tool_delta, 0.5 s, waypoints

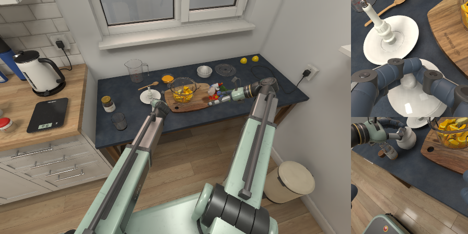R 209 592 589, -77 58 26, 54 37 76, 123, tips 0 -71 146, 12 69 147, -12 69 147. L -109 734 706, -17 60 78, 94 34 -6, 0, tips 0 12 145, 12 5 141, -12 -14 147. Camera 830, 0 78 62, 100 0 0

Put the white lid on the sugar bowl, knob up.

R550497607469487509464t500516499i500477499m500477499 L514493483500500500544t500526500i500466505m500479499
